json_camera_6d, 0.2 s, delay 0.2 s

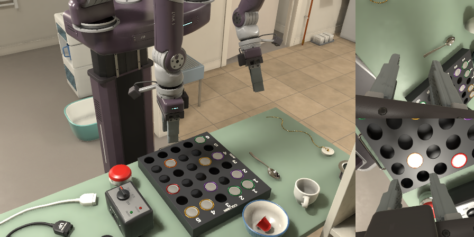R -20 37 949, 0 82 57, 27 55 -79, 43. L 256 -99 1118, 20 97 9, -13 12 -98, 44. Base. Camera 722, 0 -82 -57
{"right": {"position": [-0.020, 0.037, 0.949], "rotation": [0.962, -0.155, 0.224, 0.272, 0.548, -0.791], "gripper": 0.043}, "left": {"position": [0.256, -0.099, 1.118], "rotation": [0.971, -0.188, -0.148, -0.127, 0.120, -0.985], "gripper": 0.044}, "base": [0.000, 0.000, 0.000]}

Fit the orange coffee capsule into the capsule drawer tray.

{"done": true}
